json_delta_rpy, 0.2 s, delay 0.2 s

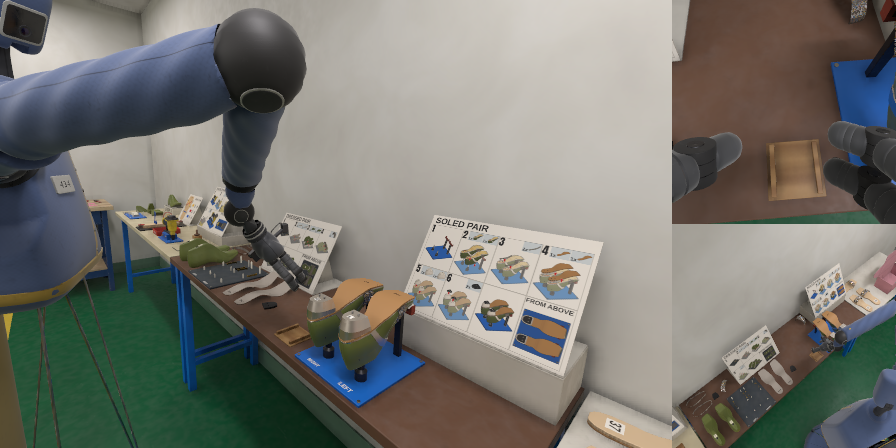R 690 -85 185, 56 17 -81, 21 -98 -6, 62, tips 0 -43 170, 15 42 171, -15 42 172. Base. Camera 464 -1004 537, 36 91 -19, 93 -37 3

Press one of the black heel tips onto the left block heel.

{"arm": {"position": {"x": -6.7, "y": 40.5, "z": -17.5}, "rotation": {"roll": -1.0, "pitch": 6.8, "yaw": -2.1}}}
